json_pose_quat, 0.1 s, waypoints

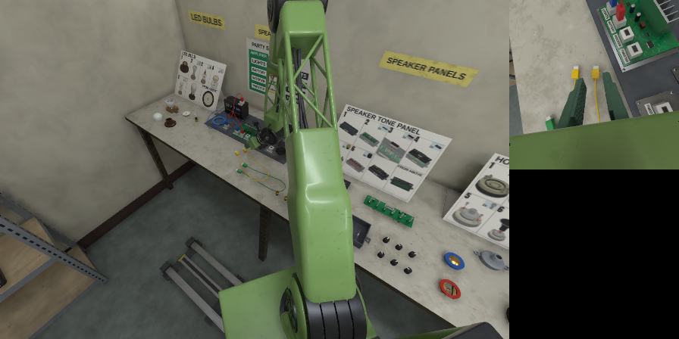R 826 -44 60, 60 32 -73, 46 -89 0, 29. Base. Camera 16 171 785, 65 -20 -74, -29 -96 0
{"arm": {"position": [0.826, -0.044, 0.060], "rotation": [0.090, -0.903, -0.222, -0.357], "gripper": 0.029}, "base": [0.000, 0.000, 0.000]}

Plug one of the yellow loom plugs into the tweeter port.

{"arm": {"position": [0.823, -0.041, 0.056], "rotation": [0.061, -0.918, -0.147, -0.363]}}
